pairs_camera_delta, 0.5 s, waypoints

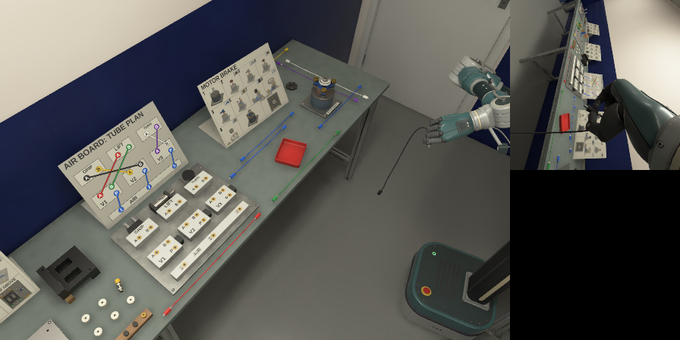R 535 -95 1208, -50 15 85, -81 27 -52, 2, tips 20 32 108, 19 54 109, 7 45 62, -10 43 56, -22 42 51. Base. Camera 2100, 0 -62 -79

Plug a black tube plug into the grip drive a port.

position x=+5 y=-8 z=-65 rotation rx=+15.0 ry=-8.6 rz=-12.5 grip=-2 thumb thumb_x=-1 thumb_y=+3 thumb_z=-3 index index_x=+3 index_y=-12 index_z=-8 middle middle_x=+0 middle_y=-1 middle_z=+1 ring ring_x=+0 ring_y=+0 ring_z=+0 little little_x=+1 little_y=-1 little_z=+0 | base forward=+0 left=+0 turn_left=+0.0
